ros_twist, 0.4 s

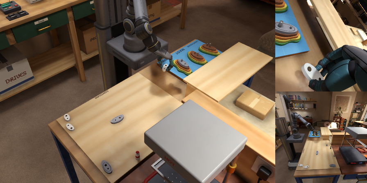R 431 -123 108, 0 -1 -100, 89 46 0, 17, tips 13 25 104, 18 54 105, 3 54 105. Base. Camera 1123 -888 916, -55 47 -69, 66 75 -2

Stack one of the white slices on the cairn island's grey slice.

twist: {linear: {x: 0.016, y: 0.210, z: 0.000}, angular: {x: -0.01, y: 0.00, z: 1.43}}
gripper: {position: 0.002}
thumb: {thumb_x: 0.000, thumb_y: 0.000, thumb_z: 0.000}
index: {index_x: 0.000, index_y: 0.000, index_z: 0.000}
middle: {middle_x: 0.000, middle_y: 0.000, middle_z: 0.000}
cmd_vel: {linear: {x: 0.000, y: 0.000}, angular: {z: 0.000}}
